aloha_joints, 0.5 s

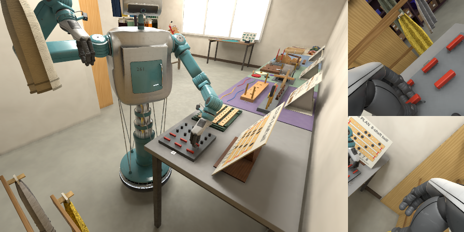R joints 70 75 -15 127 -84 103 -150, 357 -330 432, 0 0 -100, 95 30 0, 33, tips 15 23 124, 24 71 125, 6 70 125. L joints 50 15 -43 62 64 -63 -45, 559 86 31, 0 -1 -100, -40 92 0, 5, tips 15 -37 124, 24 -57 125, 6 -58 125. Torso joints 358. Base. Camera 1105 -369 595, -75 43 -50, 48 88 4
[0.874, 0.269, -0.759, 1.084, 1.116, -1.100, -0.778, 0.06, 0.015, -0.037, 0.124, 0.024, -0.057, 0.125, 0.006, -0.058, 0.125, 1.222, 1.303, -0.259, 2.208, -1.470, 1.796, -2.613, 0.34, 0.015, 0.023, 0.124, 0.024, 0.071, 0.125, 0.006, 0.070, 0.125, 0.358, 0.000, 0.000, 0.000]

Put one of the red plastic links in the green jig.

[0.826, 0.434, -0.706, 1.339, 1.158, -1.207, -0.699, 0.00, 0.016, -0.048, 0.121, 0.022, -0.050, 0.123, 0.006, -0.052, 0.123, 1.223, 1.303, -0.260, 2.209, -1.470, 1.796, -2.612, 0.34, 0.015, 0.023, 0.124, 0.024, 0.071, 0.125, 0.006, 0.070, 0.125, 0.358, 0.000, 0.000, 0.000]
